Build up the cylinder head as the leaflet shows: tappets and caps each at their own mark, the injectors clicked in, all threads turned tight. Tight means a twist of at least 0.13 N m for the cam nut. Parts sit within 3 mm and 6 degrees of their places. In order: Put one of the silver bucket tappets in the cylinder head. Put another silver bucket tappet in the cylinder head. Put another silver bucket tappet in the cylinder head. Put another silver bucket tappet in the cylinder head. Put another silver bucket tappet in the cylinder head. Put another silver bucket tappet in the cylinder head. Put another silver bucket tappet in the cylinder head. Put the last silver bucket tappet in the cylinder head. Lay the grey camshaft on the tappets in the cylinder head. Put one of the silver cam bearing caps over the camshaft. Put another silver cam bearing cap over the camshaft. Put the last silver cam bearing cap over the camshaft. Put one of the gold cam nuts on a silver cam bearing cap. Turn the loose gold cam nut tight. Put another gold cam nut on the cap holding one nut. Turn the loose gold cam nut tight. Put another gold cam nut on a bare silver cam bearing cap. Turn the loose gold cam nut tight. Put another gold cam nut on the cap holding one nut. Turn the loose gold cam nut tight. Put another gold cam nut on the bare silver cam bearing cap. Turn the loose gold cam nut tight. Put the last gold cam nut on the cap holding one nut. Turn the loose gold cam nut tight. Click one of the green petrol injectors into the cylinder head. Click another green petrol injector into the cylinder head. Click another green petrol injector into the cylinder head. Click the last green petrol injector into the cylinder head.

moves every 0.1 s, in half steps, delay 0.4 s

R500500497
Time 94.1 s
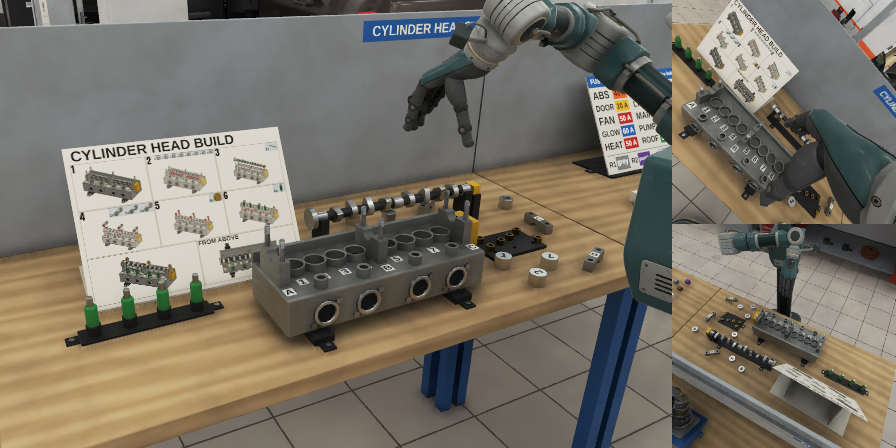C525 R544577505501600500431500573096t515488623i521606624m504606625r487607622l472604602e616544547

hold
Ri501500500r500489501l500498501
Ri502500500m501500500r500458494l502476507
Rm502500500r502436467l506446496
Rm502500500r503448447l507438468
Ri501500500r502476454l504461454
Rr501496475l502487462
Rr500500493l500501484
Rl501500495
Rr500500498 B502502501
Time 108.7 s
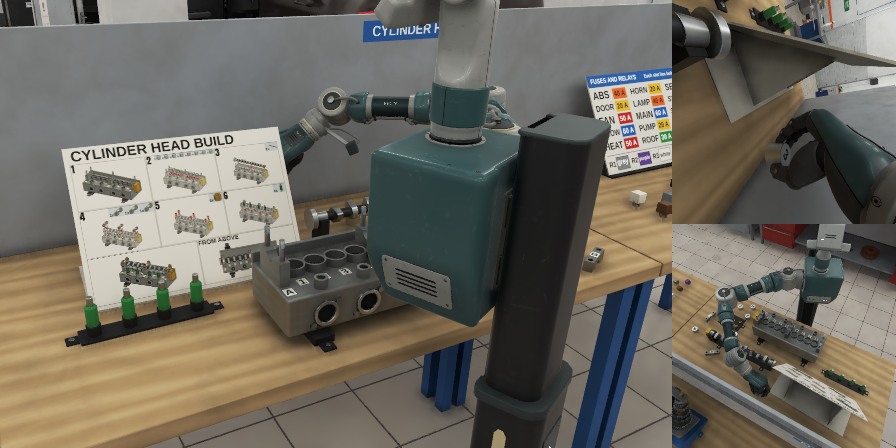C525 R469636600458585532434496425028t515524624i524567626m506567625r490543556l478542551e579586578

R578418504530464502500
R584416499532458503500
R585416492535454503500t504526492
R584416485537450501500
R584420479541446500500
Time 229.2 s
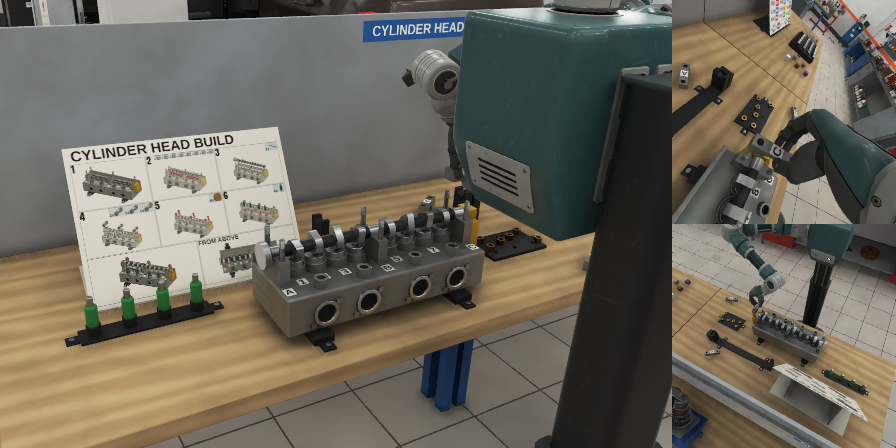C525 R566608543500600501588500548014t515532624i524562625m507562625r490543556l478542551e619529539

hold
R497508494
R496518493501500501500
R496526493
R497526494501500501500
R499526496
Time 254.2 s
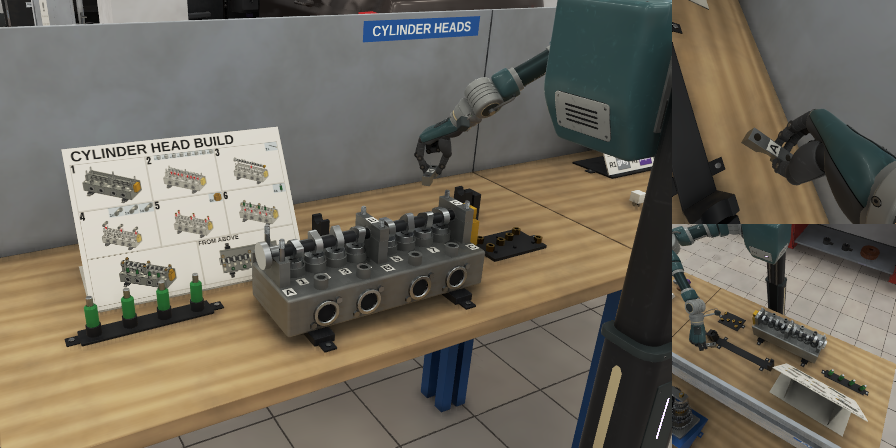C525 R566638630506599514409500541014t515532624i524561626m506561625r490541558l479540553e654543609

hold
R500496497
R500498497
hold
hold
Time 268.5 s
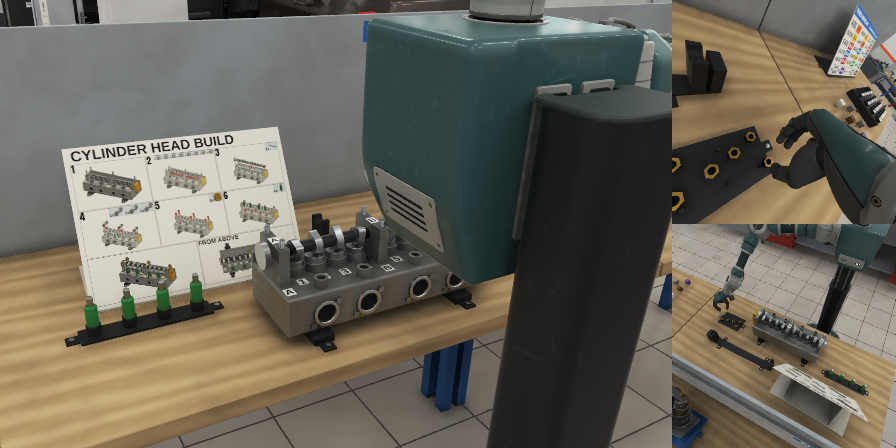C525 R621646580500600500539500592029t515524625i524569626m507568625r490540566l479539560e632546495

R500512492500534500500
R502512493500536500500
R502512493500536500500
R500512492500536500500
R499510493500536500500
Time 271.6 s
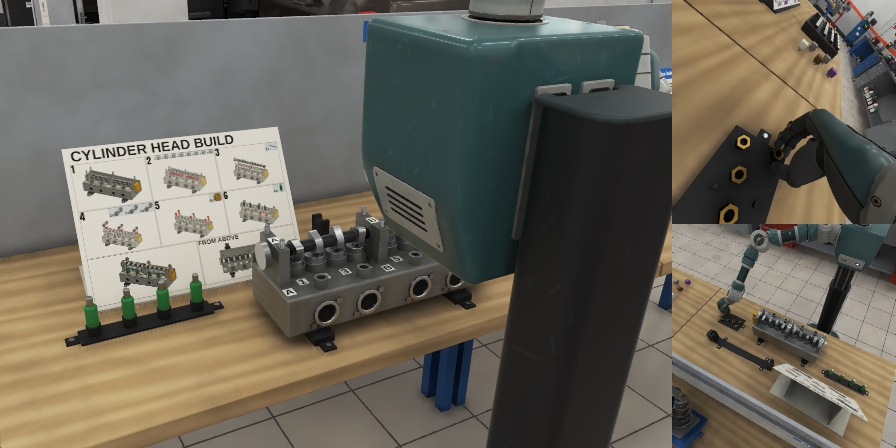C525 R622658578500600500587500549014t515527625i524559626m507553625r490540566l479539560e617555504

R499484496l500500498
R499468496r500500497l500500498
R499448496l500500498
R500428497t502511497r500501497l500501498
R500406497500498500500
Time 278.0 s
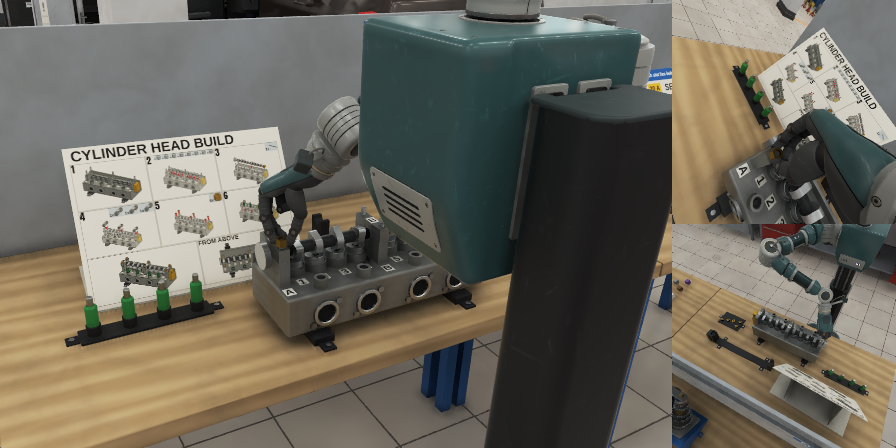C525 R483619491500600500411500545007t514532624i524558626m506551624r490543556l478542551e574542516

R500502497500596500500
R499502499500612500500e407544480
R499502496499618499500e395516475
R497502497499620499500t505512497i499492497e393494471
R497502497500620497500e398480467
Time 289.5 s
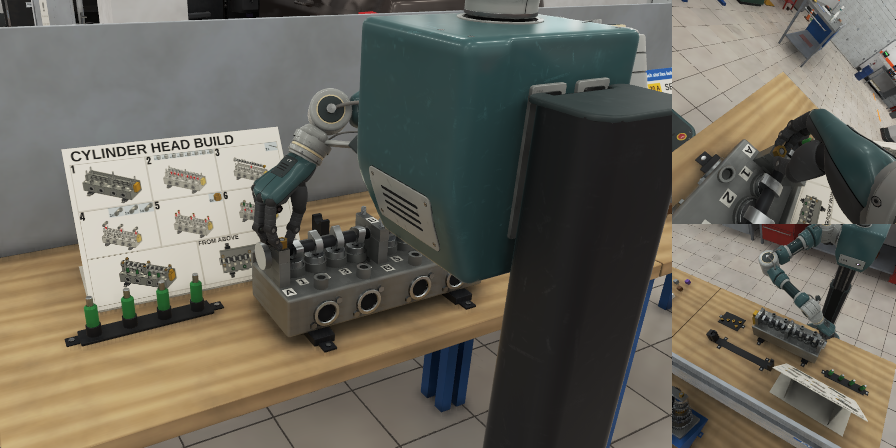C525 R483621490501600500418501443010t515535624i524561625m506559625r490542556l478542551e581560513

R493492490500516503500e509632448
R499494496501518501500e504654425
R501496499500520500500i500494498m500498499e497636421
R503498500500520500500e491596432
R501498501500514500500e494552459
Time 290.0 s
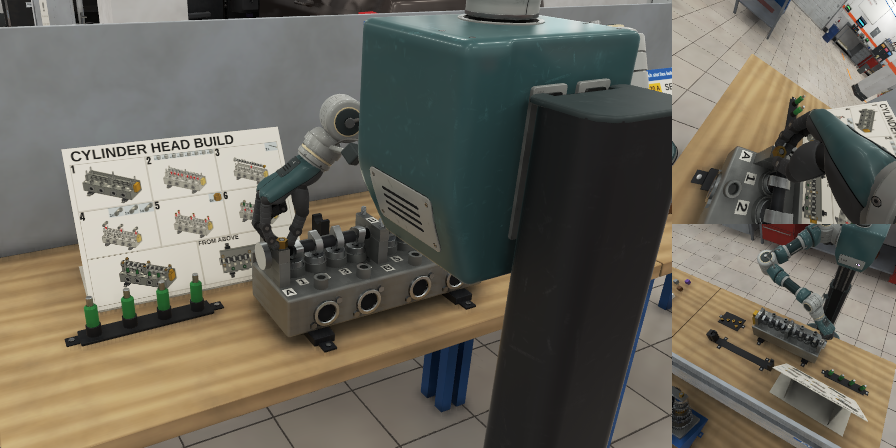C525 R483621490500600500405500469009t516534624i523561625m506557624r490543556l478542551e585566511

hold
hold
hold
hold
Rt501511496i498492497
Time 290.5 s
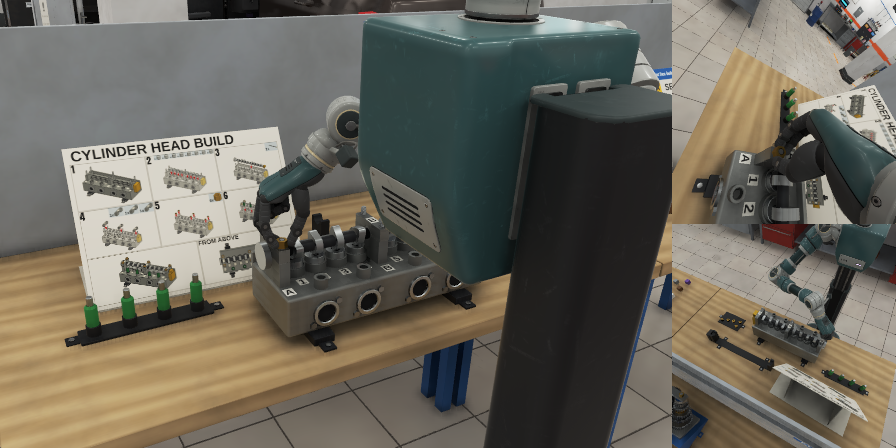C525 R483621489500600499402500483009t516534624i524561625m506557624r490543556l478542551e585594495

hold
R500496500
hold
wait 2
R499498499501498501500t500505499i499495499m500498500
Rt500499500i500499500m500499500
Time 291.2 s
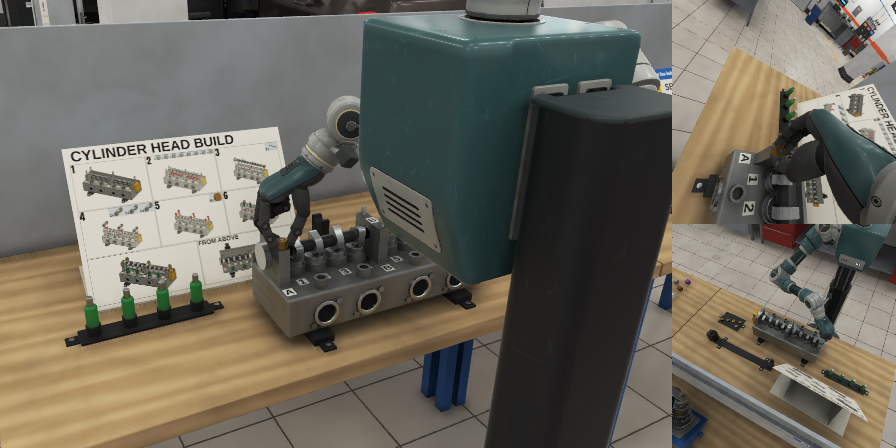C525 R483621490500600499401500484009t516535624i524562625m506557624r490543556l478542551e585594495

R500498497501496499500i500501500m500501500
R500498497501492499500t500499500i500502500m500502500
R500498497500482500500t500498500i500502500m500503500
R500498497500470500500t500497500i500502500m500503500
R500500497500448500500t500492500i500507499m500509500r500498504l501498502
R499500496501426499500t499492500l500499503
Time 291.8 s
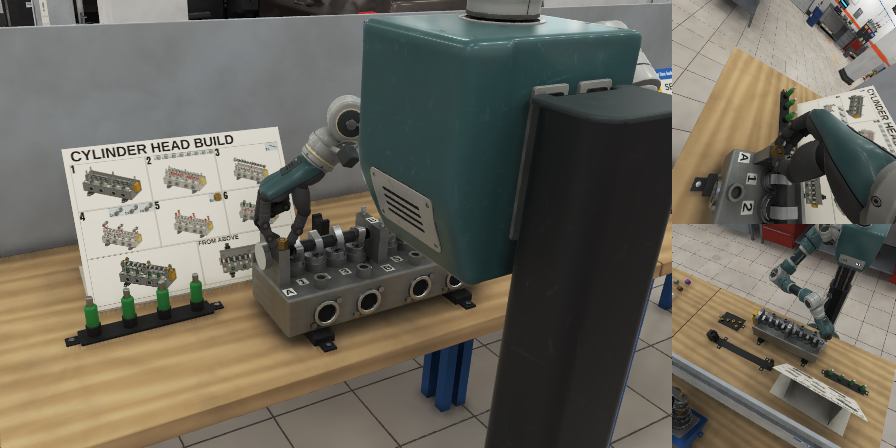C525 R483620490500600500402500482011t516534624i524564626m506558625r490543556l478542551e585594495

R497500497501404499500m500507500r500498507l501498505
R496500496500390500500i499500500r500499505l500499503
R497500497500384500500r500499504
R499498496500382500500r500500502l500500502
R499498493501382499500r500500502
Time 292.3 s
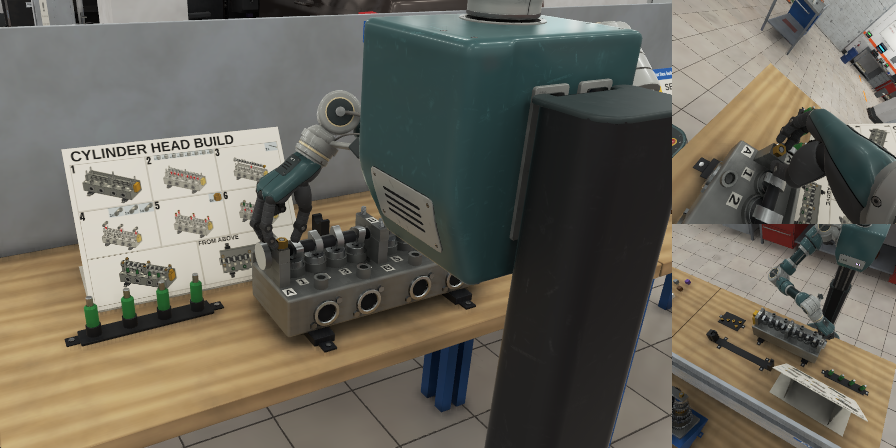C525 R483620490500600500418501442027t515526624i524570625m506567625r490541559l478541553e581591499

R499500493501382499500r500500502e405424518
R497500494501382501500r500500502l500500502e410394524
R499498499501382501500e413378518
R499500496501382499500e412386500
R499500496501382499500e417396487
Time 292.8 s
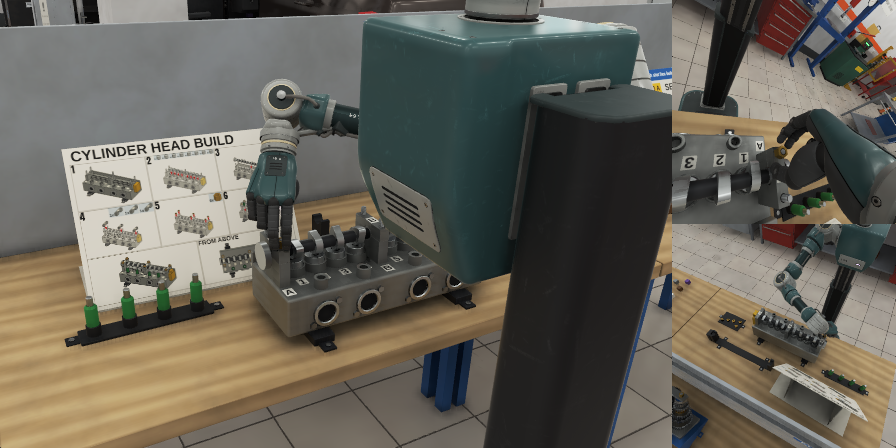C525 R483620490500600500505500400029t515525624i523570625m506569625r490540565l478540557e559581503

R502500496501382499500l501499501e430408481
R503500497500384500500e450428481
R503502497500384500500
R500502497500382500500
R500500497501382499500
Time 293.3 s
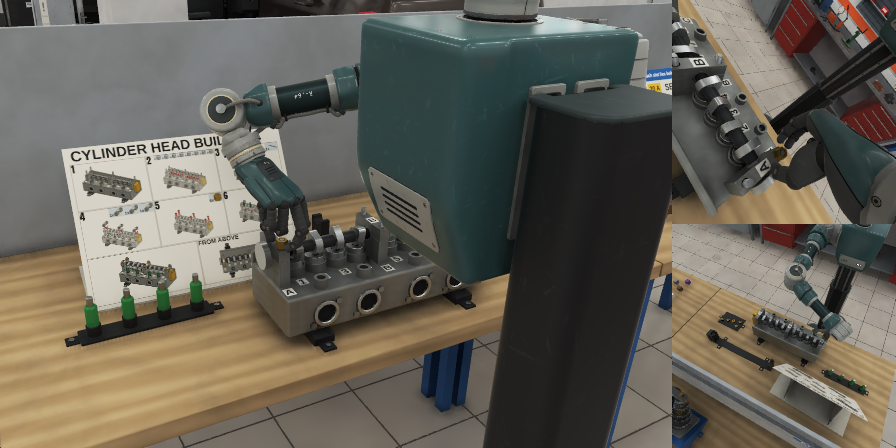C525 R483620490500600500588500453029t515525624i523570625m506569625r490540566l478540559e537554506

R499498496503384500500
R500498497501384501500
R500500497500384500500
R502500496501382499500e536460518
R502498496500382500500e561492530
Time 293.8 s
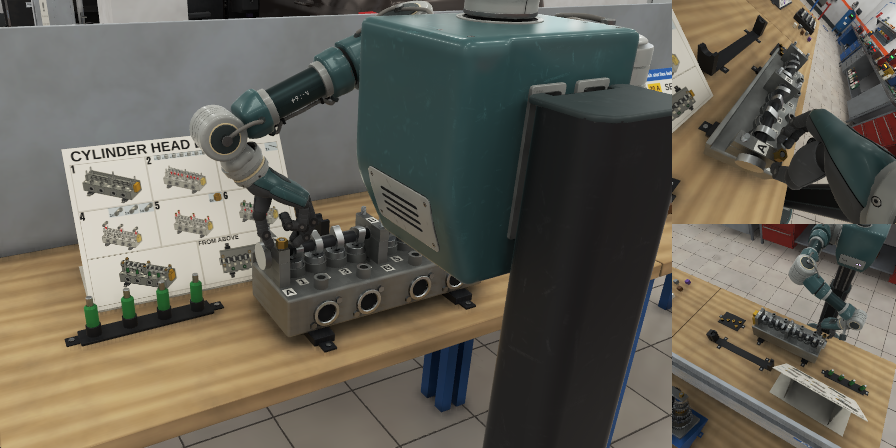C525 R483620490500600500586500551029t515525624i523570625m506569625r490540566l479539560e530540503

R500498497500384500500e590514544
R500498500501384501500
R500498500501384501500
R499496499501386501500
R499498496501398501500
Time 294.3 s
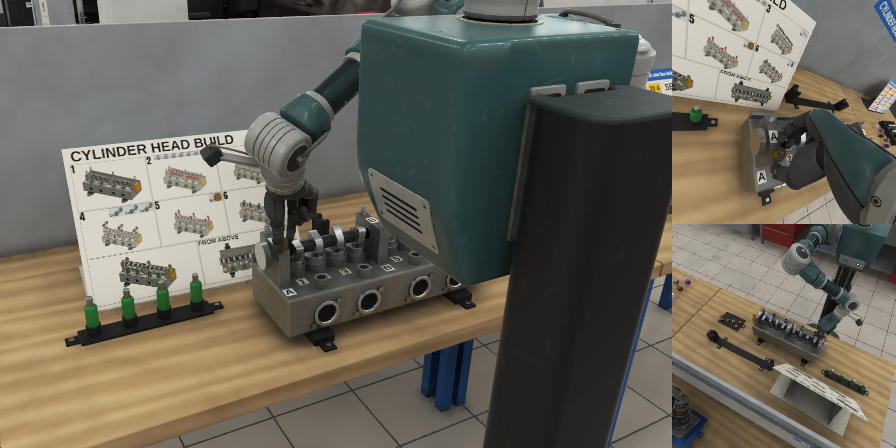C525 R483620490501600500501500600029t515525624i523570625m506569625r490540566l479539560e538531507

R497498497501414501500e580504516
R499500499499448501500
R499500501499480501500
hold
hold
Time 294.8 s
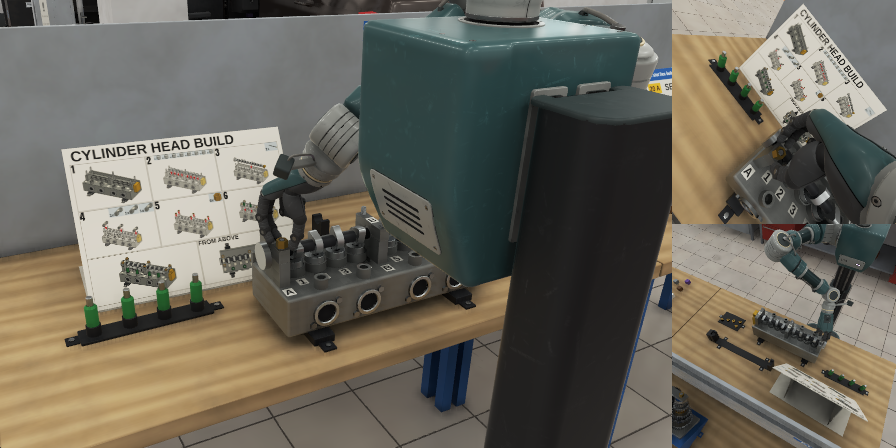C525 R483620490501600501419500558029t515525624i523570625m506569625r490540566l479539560e559527514

hold
hold
hold
R500502497
hold
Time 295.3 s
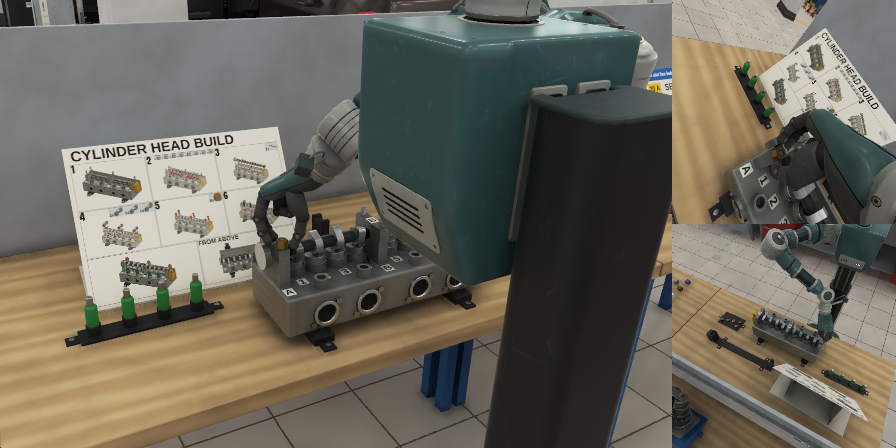C525 R483620490500600500411500545029t515525624i523570625m506569625r490540566l479539560e566528515

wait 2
R500500497500502500500t500504500i500497500m501496500
R502500496500504500500
R502500496500506500500i501497500
R499500496500506500500t500503500i500497500m500496500
R499500496500510500500i500497500m500496500
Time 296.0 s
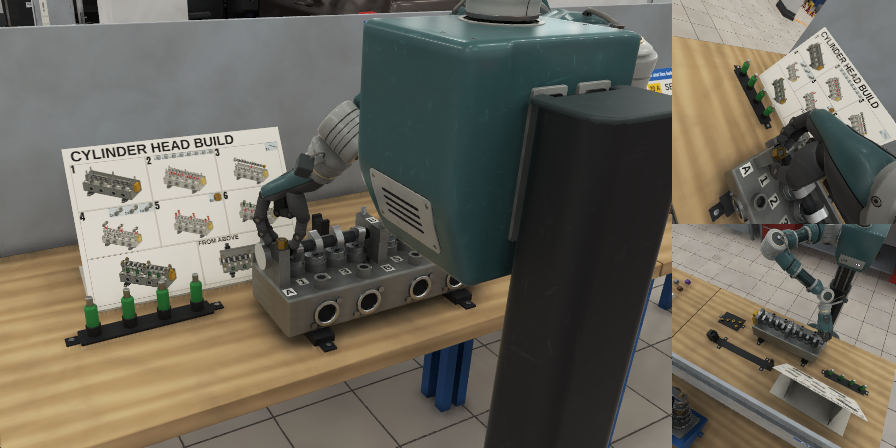C525 R483620490500600500411500545029t515525624i523570625m506569625r490540566l479539560e566529515

R499500496500516500500t500503500i500497500m500496500
R500500497501530499500t500503500i500496500m500496500
R500500497501548499500m500496500
R499500496500576500500t500503500i500496500m500501500
R499500496499598499500t500503500i500498500
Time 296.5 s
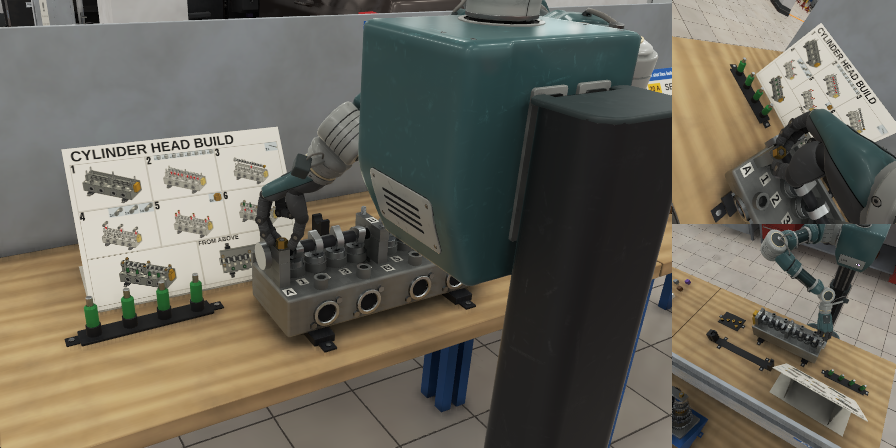C525 R483620490500600500413500549020t515529624i524566625m507564625r490540566l479539560e566530515

R499500499499610499500t500499500i500501500m499500500
R499500499500612500500t501504499i500499499m499496499r500500499l500500499
R499500499500614500500t502509497i499496498m500494498r500500497l500500497
R500502497500614497500t502513496i499494498m500494498l501500497e430534469
R500502497500614497500i499495499r500500497e429490468
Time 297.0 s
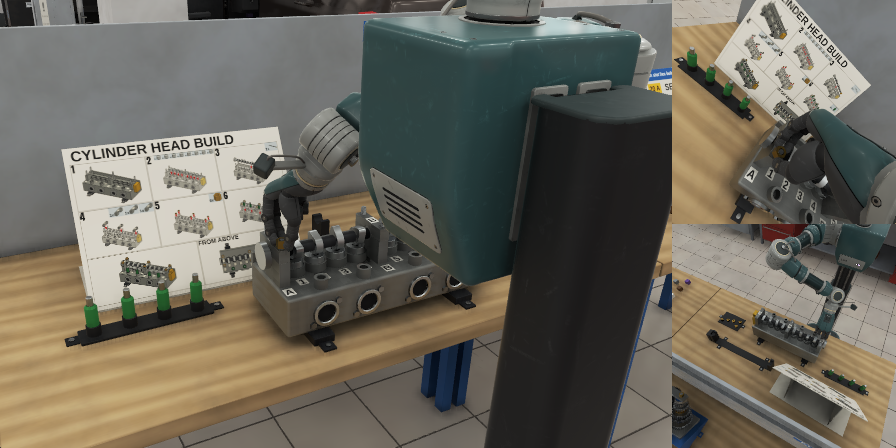C525 R483620490500600500449500586013t515533624i524561625m507561625r490540566l479539560e556537514

R499500499501612499500r500500497l501501497e435476468
R499498501500614500500
R499498501500614500500r500500497
R500500503497614500500t504510497i499495498r500500497l500500498
R500500503499614499500t505511497l500500498
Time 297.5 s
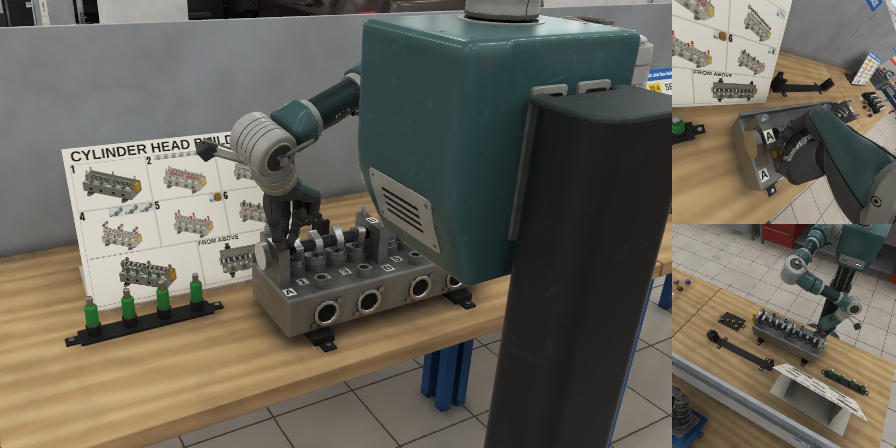C525 R483621489500600500543500590008t513534623i524560624m506556623r490540563l479539557e537545507

R501498504500614500500m500497499r500501497l500500498
R503498503500614500500
R504498504499614501500
R504498504499614501500t506511497i499495499r499501499l500501499
R504498504500614500500
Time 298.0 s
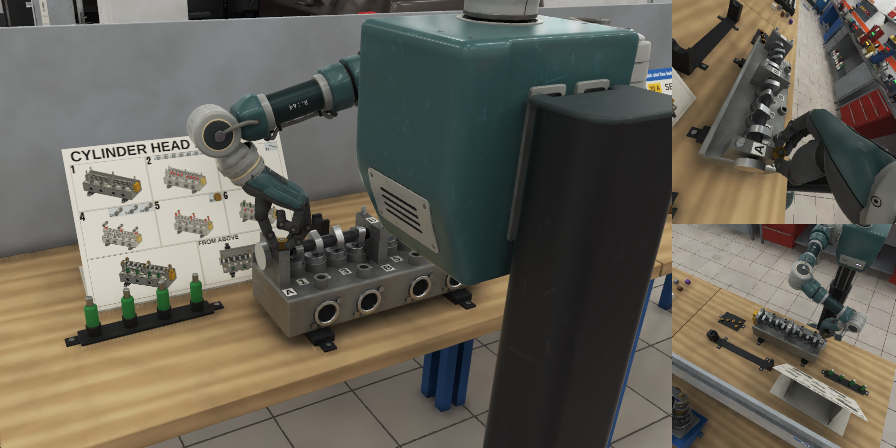C525 R483621489500600500599500515008t512534623i523559624m506556624r490540559l479540553e532550503

R505498506500614500500
R507498504500614500500r500501499l500501499
R507498504500614503500
R507498502500614503500
R507496502499616501500
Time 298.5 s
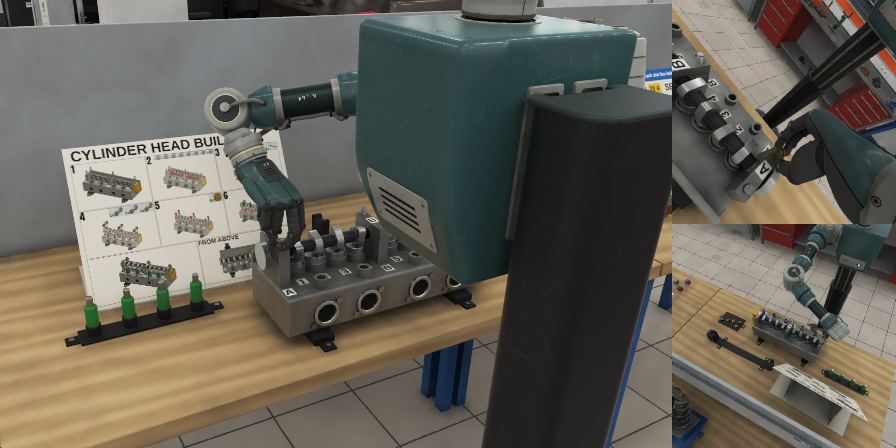C525 R482621489501600500568500427008t512534623i523559625m506556624r490541557l479541552e541558507

R507496502499616501500
R507496502499612501500
R507498499499604501500e585494503
R506498497499596501500t506509497i499493497m500494497r500501500
R504498496500578503500
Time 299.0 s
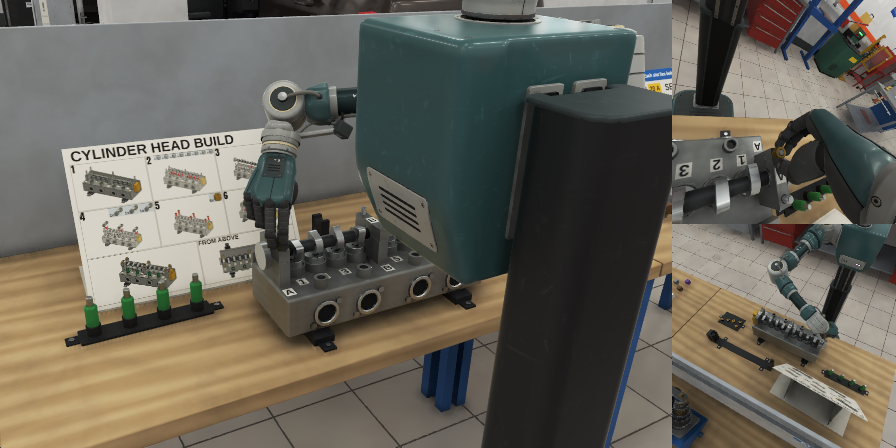C525 R482621489500600500487500401009t513534623i523560625m506556624r490542556l478542551e565561513

R502496496501550501500
R502496493500528500500e510508496
R502496493500518500500t504508498i499491498e512534489
R500496492501516501500e512560481
R493494487501512501500e506608459
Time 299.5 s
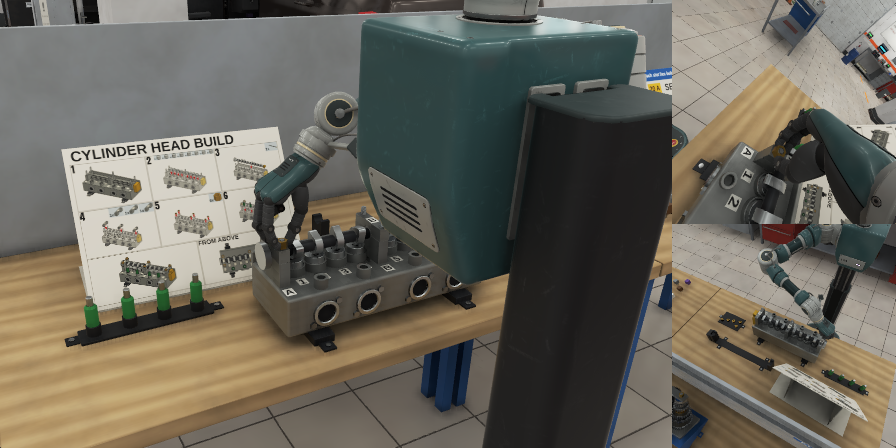C525 R483621490500600500411500454009t515536623i524562625m506558625r490543556l478542551e583559513

R499496493501516501500e504648431
R503498497500520500500e500642421
R506500500500520500500t504511496i499495498m499496498e495606428
R504500499500514500500e495564453
R504500499
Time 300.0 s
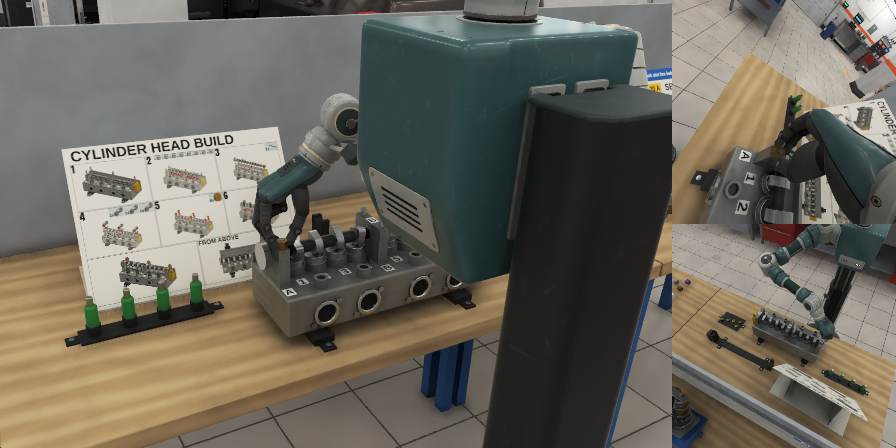C525 R483621490500600500404500471009t515534624i524560625m506556624r490543556l478542551e586571509

hold
Rt502508498i498492497
hold
Rt501505499i499494498m500497499
Rt501502500i500498500m500499500
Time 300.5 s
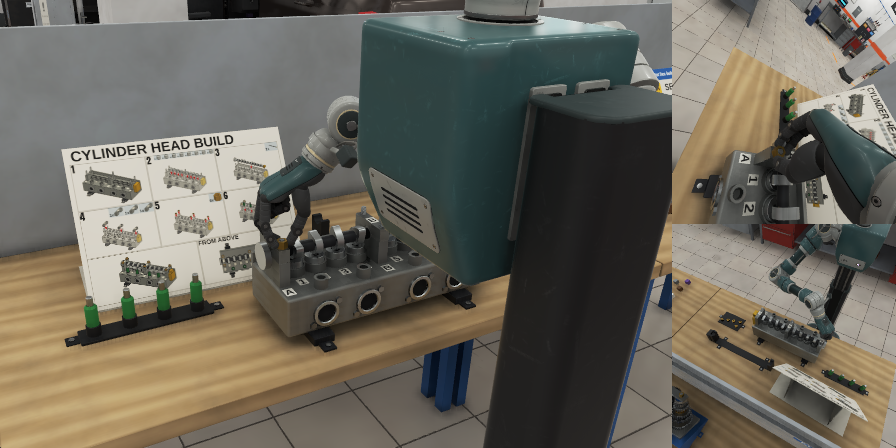C525 R483621489500600499401500484009t515535623i524562625m505557624r490543556l478542551e585594495

R501500499503498500500t501500500i501501500m500501500
R501502499503496500500t500499500i500501500m500501500
R500504497501490499500t500498500i500502500m500502500
R499502499500480500500t500497500i500502500m500502500
R499500499500466500500t500493500i500505500m500508500r500499502l500499501
R499500499501446501500t500492500i500506499m500511500l500499504
R497500497501424499500i499504499m501508500r500498506l500499503
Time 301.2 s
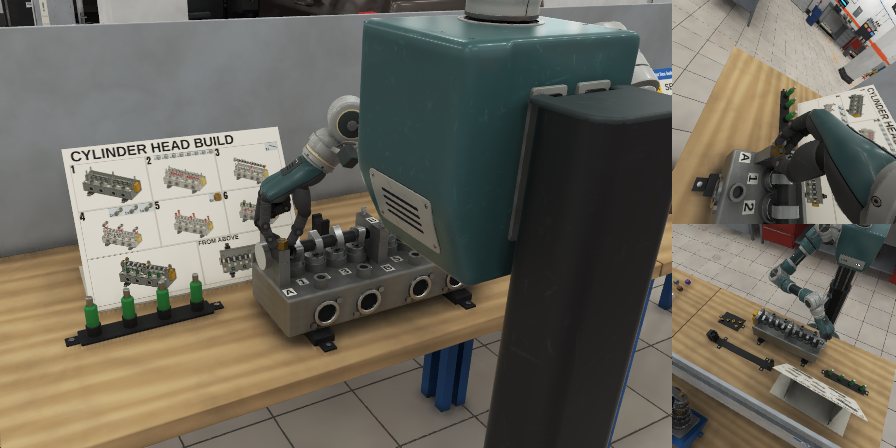C525 R483621490500600500401500483011t516535624i524564626m505559625r490543556l478542551e585594495

R497500497501402499500t500496501i499501500r500499504l501499505
R497498497500390500500l500500503
R499500496500384500500r500500502l500500503
R499498496501382501500t500499500r500500502l500500502
R497498494501382501500e401450511
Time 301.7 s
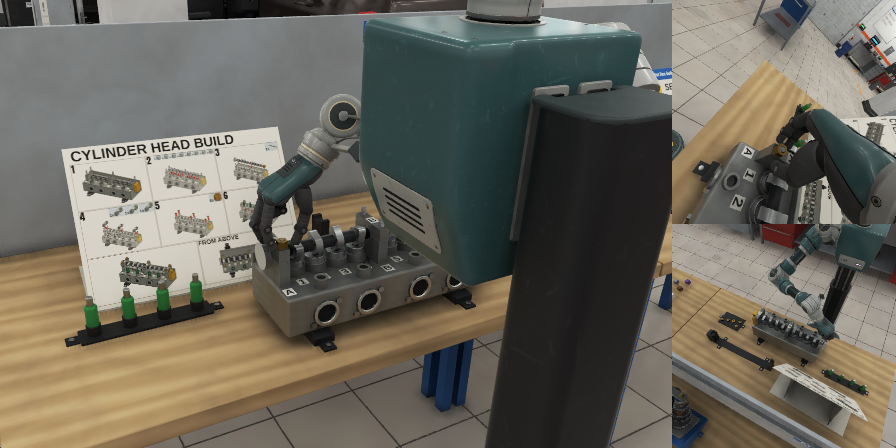C525 R484621490501600500415501448028t515527624i524570625m506569625r490542559l478541554e581591499

R497498494500382500500r500500502e405420518
R499500496501382499500r500500502l500500501e407394521
R497500497503382500500t497501500e409384514
R495500494501382501500t493501500r500500502e411384501
R492500491501382501500t489500500r500499501l501499501e415394489
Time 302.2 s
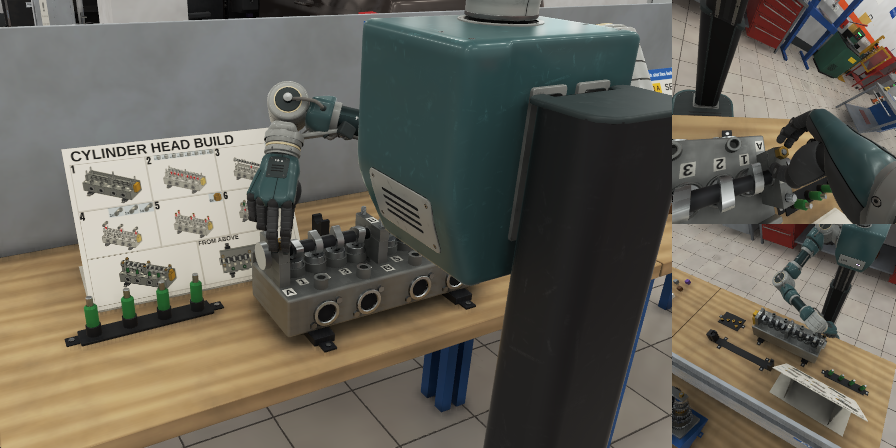C525 R483621490500600500497500400030t515524625i523570626m506569625r490541563l478540558e559581503

R492500488500380500500t486498500e426408479
R492502486500378500500t484494501e440430477
R499504493500380500500t493497500e467450485
R504502499500382500500t499499500
R503500500500382500500t502500500
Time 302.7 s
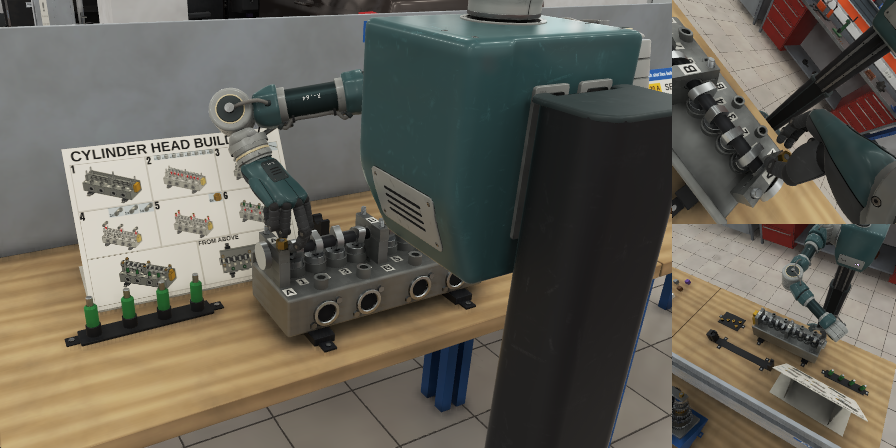C525 R484621491500600501583500444025t528529624i523570626m506569625r490541566l478540559e538554506

R501500499501382501500t503500500
R500500497500384500500
R500498497501384499500t501500500e529464517
R500498497503384500500
R502498496501382501500e568492535
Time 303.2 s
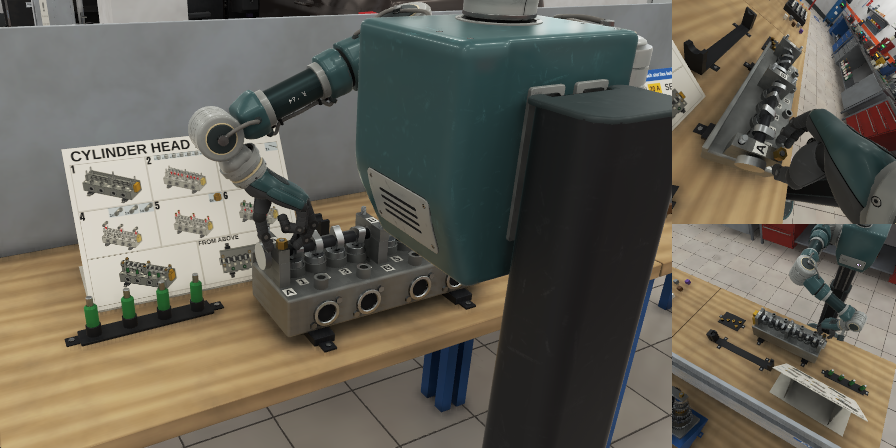C525 R483621490500600500590500543030t512524624i523570626m506569625r490540566l479539560e529540503

R500498497500384500500e590512544
R496500496499384501500i501497499
R490500495500382503500
R483498488500382503500i503496499
R479498484499392501500i504496500e580472516
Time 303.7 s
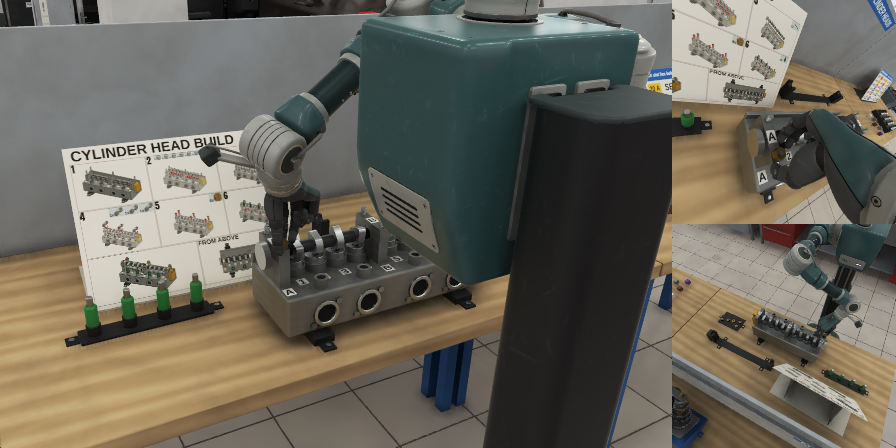C525 R484621490501600500510500600031t515524624i522572626m506569625r490540566l479539560e538532507

R477496475497410503500i506496500e576502514
R477498469496444504500i507499501e553516510
R490502490i503501501e534516507
Ri500502501m500500501
R508500506499500501500i499502500
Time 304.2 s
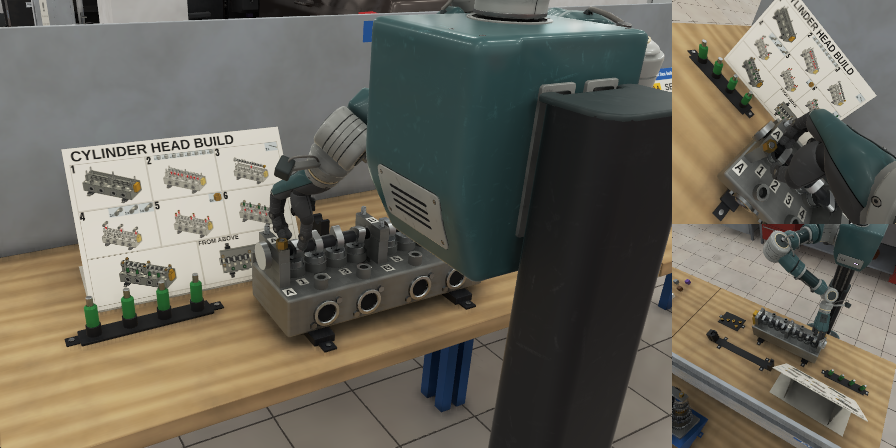C525 R487621494502600502425500566029t515524624i518568624m506569625r490540566l479539560e560527514

hold
Rt500501500i500498500
R497502497500502500500t500505500i500495500m500495500
R500502500500504500500
R503502500500506500500t500505500i500494500m500495500
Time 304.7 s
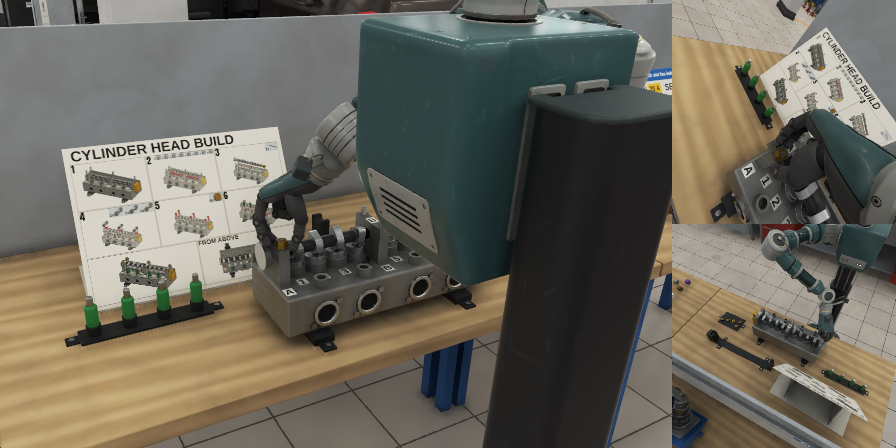C525 R482621489500600500411500545029t515524624i524568626m506569625r490540566l479539560e566529515

R504500499499506499500t500505500i500494500m500495500
R503500497499508499500i500499500m500495500
R500502497500512500500t500504500m500495500
R500502497500524500500t500504500m500495500
R500500497501542499500t500505500m500496500
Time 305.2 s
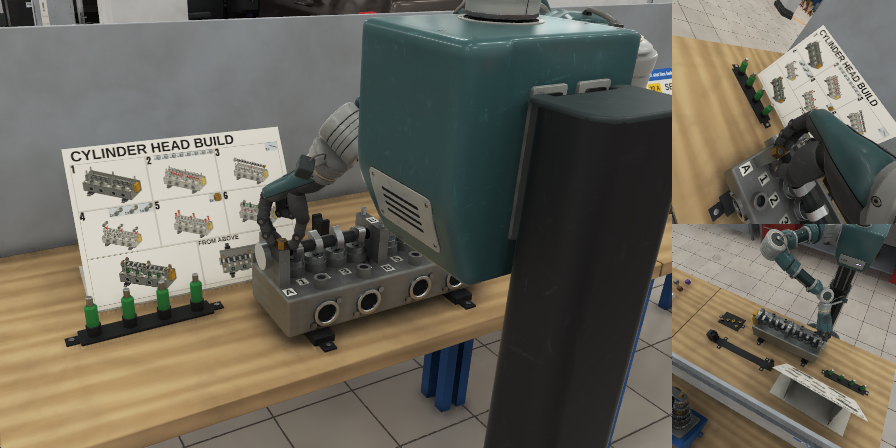C525 R484621490500600500412500547020t515529624i524564626m506564625r490540566l479539560e567529515

R501502499500566497500t500505500m500496500
R500502500500592500500t500501500i499496499m499500500e432538489
R503502503500608500500t502509497i498492498m500496498r500500499l500500499
R504504504500616497500t504517493i496489496m500492496r500500497l500500497
R508504506500616497500t506523490i495488496m500488494l501500497
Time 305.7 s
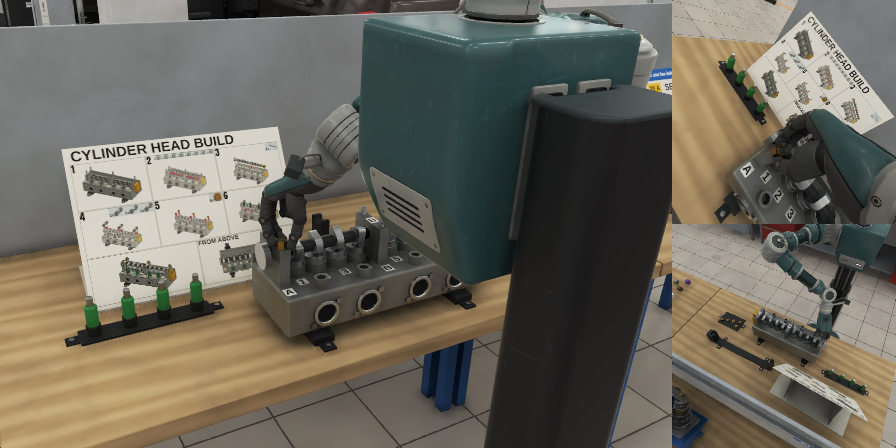C525 R484621490500600500421500562012t515534625i525565626m506557625r490540566l479539560e564532515

R512504508500618497500t508523491i494491497m500488495r500500497
R510502505500616500500t506522492i497494498m499488496r500500497l501501497e437526471
R504502504500616497500i498493498m499494498e433480469
R501502504500616497500t503523492r500500497e444482473
R503502506499616499500t503524491m500499499r500500497l500500498
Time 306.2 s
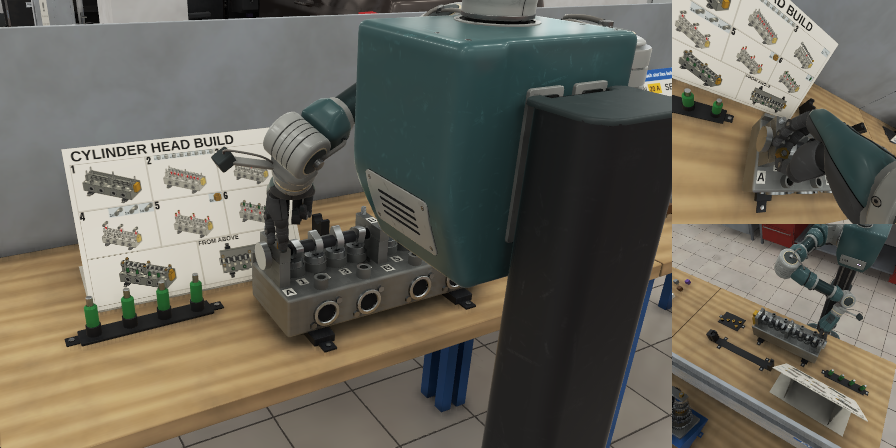C525 R483621489500600500496500600009t513534624i525558624m506559625r490540564l479539557e546543511

R504502507500616500500
R504502507500614500500
R505500509500614500500m500497499r499501498l500501498
R505500509500616500500
R508500509500616500500
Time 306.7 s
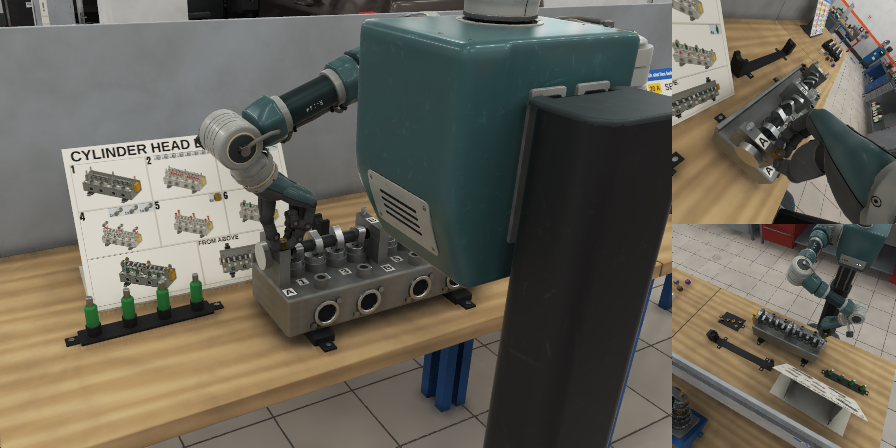C525 R483621489500600500581500558007t513533625i523558624m505553623r491540560l479540554e533545504

R508500509500614500500t509523491m501495498r500501499l500501499
R508500509500614500500
R511500509500616500500
R511500509500616500500t509522492m500494498r500502499
R512500510500616500500t509521493i498492497m499492496
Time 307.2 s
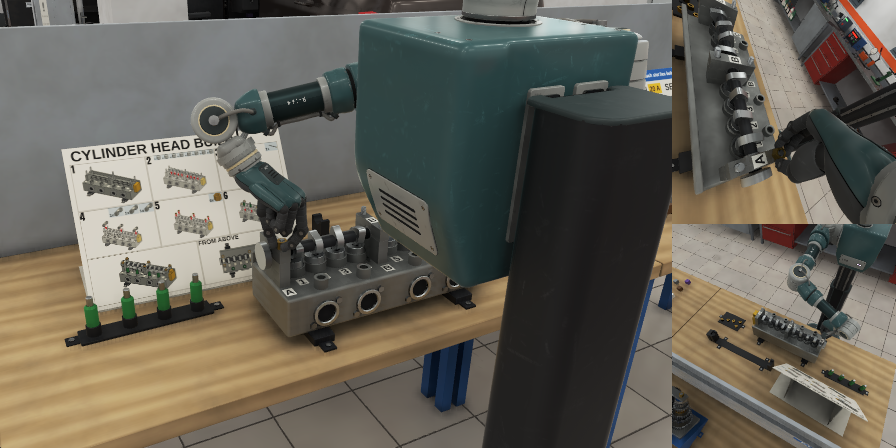C525 R483621489500600500597500475007t510535624i523558624m505555624r490540557l479541551e535554505

R512500508500614497500
R514498506499614499500
R513498505500614500500
R511498503500614500500
R511498500500610500500
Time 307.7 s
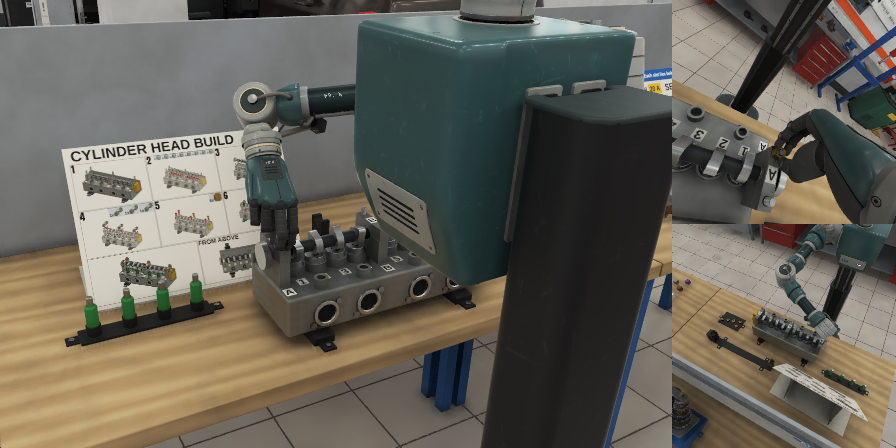C525 R482621489499600500524500403004t507538623i524559625m506556625r490542556l478542551e553560510

R510498499499600501500
R507498499499586501500t509514494i498486495m501491496
R506498497499560501500
R504498496500534500500
R504498496501520499500t508512496e510510496
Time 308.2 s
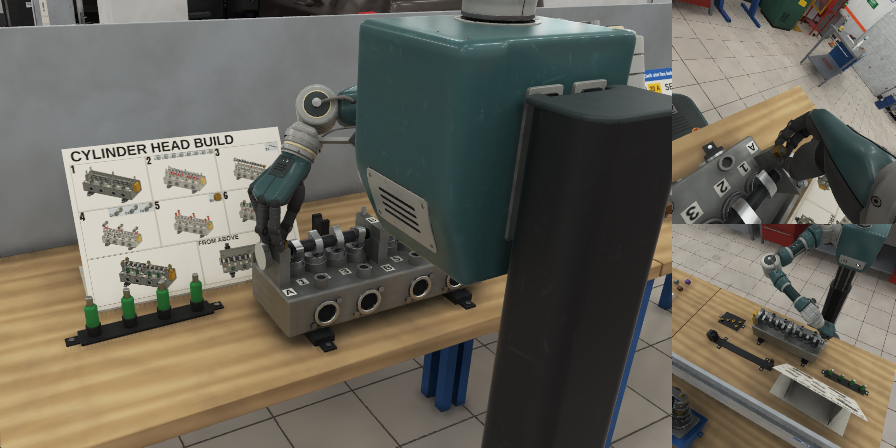C525 R483621490501600500433501426002t508542622i524563626m505556624r490543556l478542551e577560514

R504498496501516499500e509526492
R502498493500514500500e512544486
R495494486501510501500e505594468
R497496491501514501500e505644438
R506498497500518500500e504648422
